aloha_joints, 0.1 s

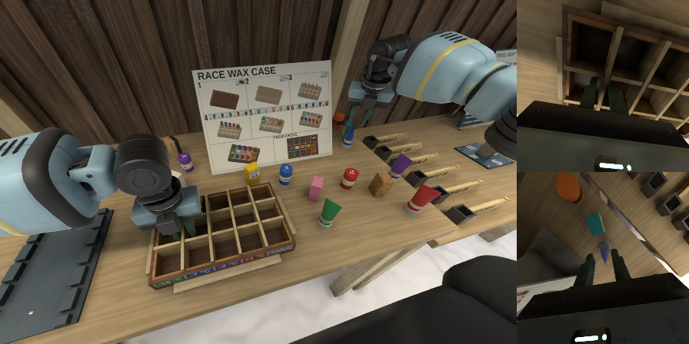R joints 132 46 -101 53 -90 83 -139, 668 -490 109, 17 -11 -98, -56 -83 0, 30. L joints 124 29 -95 111 90 -85 -98, 453 85 34, 0 0 -100, 0 -100 0, 22. Torso joints 344. Base. Head -16 45. Camera 213 -22 427, 68 -19 -71, -27 -96 0
[2.160, 0.500, -1.659, 1.937, 1.578, -1.491, -1.708, 0.20, 2.307, 0.802, -1.758, 0.923, -1.569, 1.449, -2.434, 0.28, 0.344, 0.000, 0.000, 0.000, -0.271, 0.784]

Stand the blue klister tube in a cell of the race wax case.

[2.160, 0.500, -1.659, 1.936, 1.579, -1.491, -1.709, 0.20, 2.279, 0.821, -1.751, 0.949, -1.570, 1.409, -2.505, 0.28, 0.344, 0.000, 0.000, 0.000, -0.271, 0.784]
